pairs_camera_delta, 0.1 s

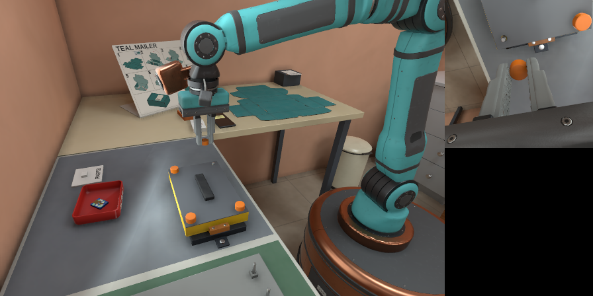R -45 -24 618, -1 87 50, -94 16 -30, 19. Base. Camera 395, 2 -87 -49

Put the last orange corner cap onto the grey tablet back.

position x=+22 y=+38 z=+8 rotation rx=-0.5 ry=+0.2 rz=-0.2 grip=-19 | base forward=+0 left=+0 turn_left=+0.0
